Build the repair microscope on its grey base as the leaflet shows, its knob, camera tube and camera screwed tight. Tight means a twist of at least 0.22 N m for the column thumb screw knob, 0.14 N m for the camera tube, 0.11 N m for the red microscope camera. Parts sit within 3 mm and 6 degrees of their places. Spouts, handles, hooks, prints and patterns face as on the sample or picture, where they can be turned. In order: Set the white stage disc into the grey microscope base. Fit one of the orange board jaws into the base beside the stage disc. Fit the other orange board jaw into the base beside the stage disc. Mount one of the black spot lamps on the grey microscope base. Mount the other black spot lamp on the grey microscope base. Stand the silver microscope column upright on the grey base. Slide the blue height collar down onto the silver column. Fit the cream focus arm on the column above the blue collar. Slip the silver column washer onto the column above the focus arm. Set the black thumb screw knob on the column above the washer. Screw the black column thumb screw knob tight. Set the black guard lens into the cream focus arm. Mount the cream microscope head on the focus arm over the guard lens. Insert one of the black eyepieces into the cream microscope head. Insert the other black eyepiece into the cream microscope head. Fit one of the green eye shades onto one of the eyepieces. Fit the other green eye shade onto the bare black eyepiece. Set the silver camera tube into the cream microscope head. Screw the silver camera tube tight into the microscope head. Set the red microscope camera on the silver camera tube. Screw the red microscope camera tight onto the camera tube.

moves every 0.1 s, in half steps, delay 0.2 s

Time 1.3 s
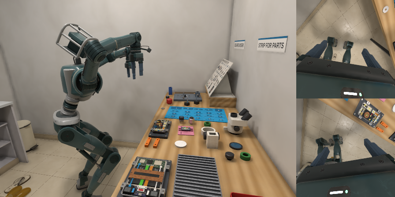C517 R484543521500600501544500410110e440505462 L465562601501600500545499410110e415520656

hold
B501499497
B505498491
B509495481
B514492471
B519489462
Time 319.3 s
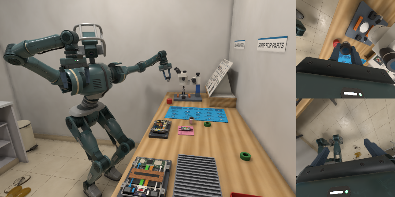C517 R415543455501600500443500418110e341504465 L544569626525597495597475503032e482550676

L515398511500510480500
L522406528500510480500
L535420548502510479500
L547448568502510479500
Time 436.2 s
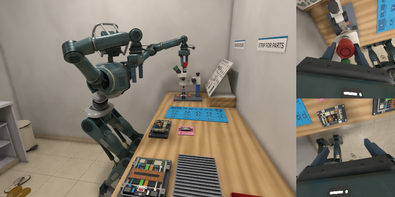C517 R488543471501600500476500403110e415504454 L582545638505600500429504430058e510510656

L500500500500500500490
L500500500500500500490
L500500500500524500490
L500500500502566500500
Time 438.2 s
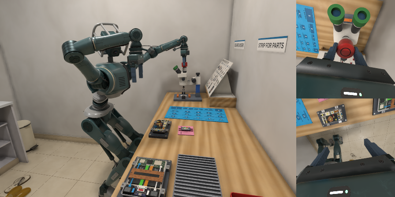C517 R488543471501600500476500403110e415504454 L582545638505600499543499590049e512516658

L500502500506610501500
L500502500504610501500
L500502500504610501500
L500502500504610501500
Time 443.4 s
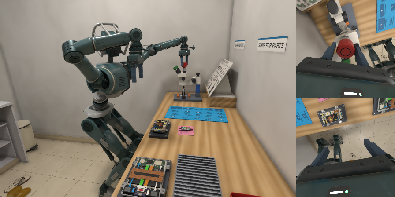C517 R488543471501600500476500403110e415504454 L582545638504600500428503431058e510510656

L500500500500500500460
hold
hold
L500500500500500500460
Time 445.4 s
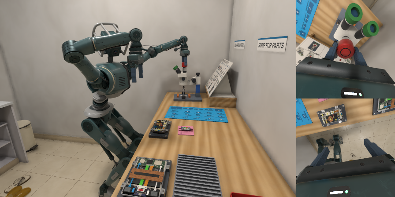C517 R488543471501600500476500403110e415504454 L582545638505600499495501600049e512515658

L500502500504608501500
L500502500506610501500
L500502500506610501500
L500502500504610501500
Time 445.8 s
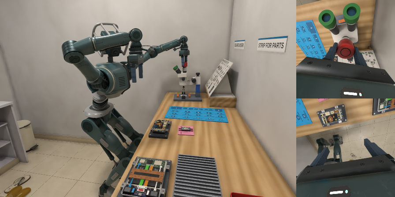C517 R488543471501600500476500403110e415504454 L582545638504600499567498574049e512515658

L500502500504608501500
L500502500504608501500
L500502500504610501500
L500502500504610501500
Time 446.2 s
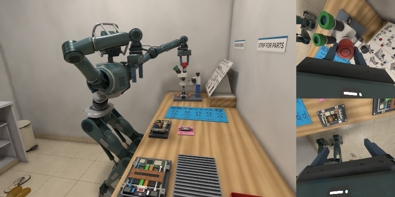C517 R488543471501600500476500403110e415504454 L582545638504600500600496504049e513517658

L500502500504610501500e502500498
L500502500504610501500
L500502500504608501500
L500502500504608501500
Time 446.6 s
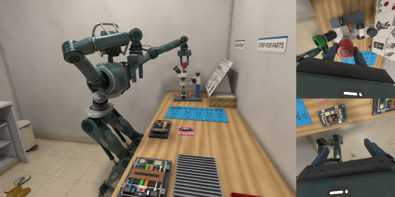C517 R488543471501600500476500403110e415504454 L582545638504600500573497431049e513518658

L500502500504604501500
L500502500504568501500
L500502500502528500500
L500502498502510500500
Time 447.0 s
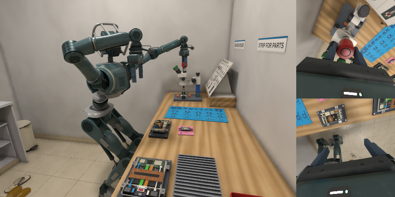C517 R488543471501600500476500403110e415504454 L582545638504600499506499400049e514519659

hold
L500502500502504502510
hold
L500500500500502500500
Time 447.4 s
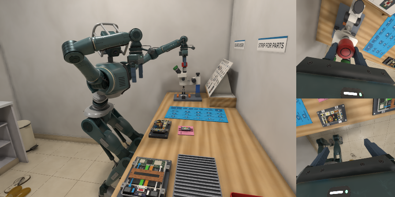C517 R488543471501600500476500403110e415504454 L582546638504600500494500400049e514519659

hold
hold
hold
L500482500
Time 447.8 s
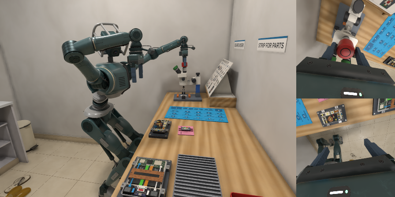C517 R488543471501600500476500403110e415504454 L582546638504600500493500400060e514519659

L498464500
L498460498
L498468500
L500478500
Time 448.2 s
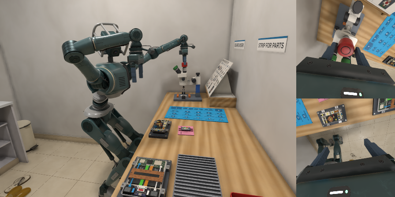C517 R488543471501600500476500403110e415504454 L582542638504600500493500400060e514517657

L500486500
L500494500
hold
L500500500
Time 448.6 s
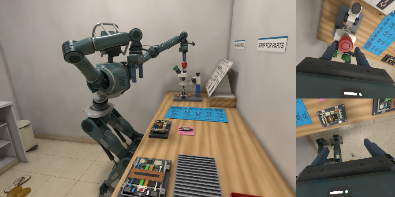C517 R488543471501600500476500403110e415504454 L582537638504600500493500400060e514515653

hold
hold
L496482493499500496516
L490464484498500492540
L471458467498500490540
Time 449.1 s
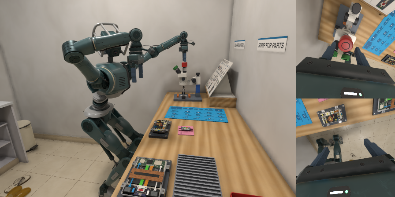C517 R488543471501600500476500403110e415504454 L582536638504600500493500400060e514515653

L454462454498500490540e470478535
L444466448498500490500
L439468443498500492500e468476525
L439470441497500495500e469472517
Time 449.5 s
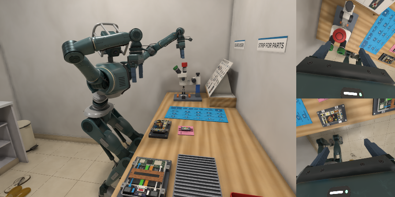C517 R488543471500600500476500403110e415504454 L575528630511599499493500400093e510511657

L441472445497500495500e473474510
L455478458e478478504
L470486474500500498500e482480500
L485492485500500498500e487486499
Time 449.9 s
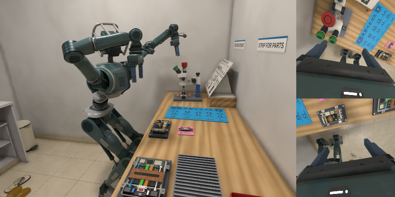C517 R488543471501600500476500403110e415504454 L563522618517599498493499400110e504506661

L492496491e494494499
L497498496
hold
L500500500
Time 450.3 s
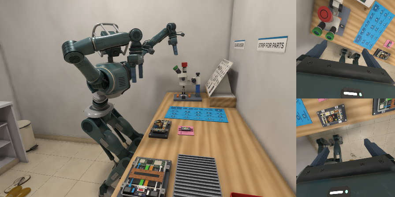C517 R488543471501600500476500403110e415504454 L559520615518598497493499400110e501503661

hold
hold
L500500500
hold
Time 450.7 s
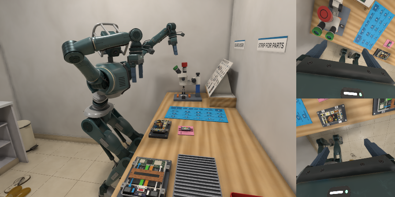C517 R488543471501600500476500403110e415504454 L559520615518598497493499400110e501503661

hold
hold
hold
hold
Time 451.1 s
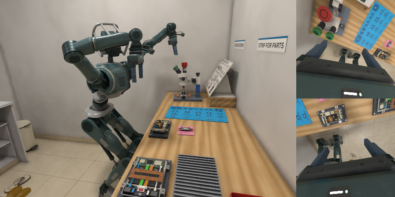C517 R488543471501600500476500403110e415504454 L559520615518598497493499400110e501503661

done
